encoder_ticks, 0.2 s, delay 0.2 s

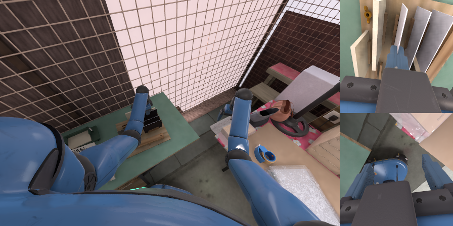R joints 2 33 79 0 -112 -2, 617 -234 226, 0 0 -100, 0 -100 0, 94. L joints 11 31 67 0 -97 -61, 607 317 138, 0 0 -100, -77 -64 0, 1. Torso joints 747. Base. Camera 102 18 903, 57 14 -81, 24 -97 0
2071,2424,2944,2048,776,2025,94,2173,2397,2808,2051,939,1350,1,747,0,0,2048

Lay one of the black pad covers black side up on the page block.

2071,2424,2944,2048,776,2025,94,2174,2416,2934,2051,793,1354,0,747,0,0,2048
